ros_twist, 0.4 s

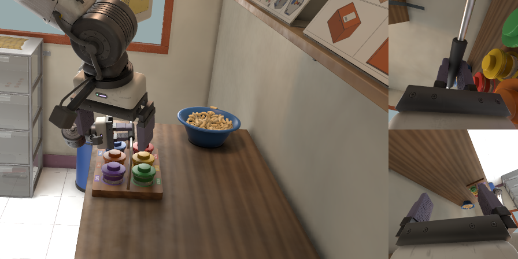R 255 -507 472, 2 31 -95, -100 7 0, 94. L 39 169 156, 93 36 12, 11 4 -99, 21. Base. Camera 503 -1142 775, -17 91 -39, 96 24 13

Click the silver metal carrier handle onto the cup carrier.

right_twist: {linear: {x: 0.000, y: 0.000, z: 0.000}, angular: {x: 0.00, y: 0.00, z: 0.00}}
right_gripper: {position: 0.094}
left_twist: {linear: {x: 0.000, y: 0.000, z: -0.023}, angular: {x: 0.00, y: 0.00, z: 0.00}}
left_gripper: {position: 0.000}
cmd_vel: {linear: {x: 0.000, y: 0.000}, angular: {z: 0.000}}
